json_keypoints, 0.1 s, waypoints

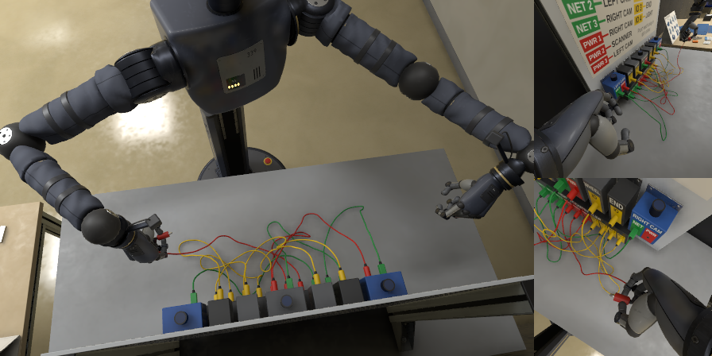R 331 -368 217, -46 41 -79, 80 -18 -57, 3, tips 18 34 105, 19 59 108, 6 45 63, -10 42 56, -22 42 51. L 620 291 297, -40 -24 -88, -52 86 0, 16, tips 17 -25 106, 17 -69 107, 7 -44 74, -10 -40 66, -22 -40 59. Base. Camera 666 -243 1108, -35 21 -91, 49 87 1
{"right": {"points": [386.2, -416.8, 311.9, 321.8, -365.5, 223.8, 340.1, -369.7, 210.9], "thumb": [17.7, 34.2, 105.3], "index": [19.3, 58.5, 107.5], "middle": [6.2, 45.2, 62.7], "ring": [-10.4, 42.3, 56.0], "little": [-21.9, 41.6, 50.9]}, "left": {"points": [668.9, 320.2, 402.4, 611.0, 306.1, 296.7, 629.5, 275.5, 296.7], "thumb": [17.4, -25.3, 106.4], "index": [17.2, -68.6, 107.4], "middle": [6.5, -43.6, 74.1], "ring": [-9.8, -39.9, 66.5], "little": [-21.7, -39.6, 59.0]}, "base": [0.0, 0.0, 0.000]}

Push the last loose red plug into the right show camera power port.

{"right": {"points": [395.5, -429.1, 305.7, 336.3, -366.0, 222.0, 351.1, -371.5, 209.7], "thumb": [18.8, 43.0, 100.4], "index": [20.8, 47.0, 101.2], "middle": [6.3, 44.4, 63.5], "ring": [-9.7, 41.7, 56.2], "little": [-21.2, 40.7, 51.6]}, "left": {"points": [668.2, 320.7, 401.7, 610.1, 307.0, 296.0, 629.1, 275.5, 296.0], "thumb": [17.4, -24.8, 106.3], "index": [17.2, -68.5, 107.4], "middle": [6.5, -43.7, 74.2], "ring": [-9.8, -39.9, 66.3], "little": [-21.3, -39.6, 58.4]}}
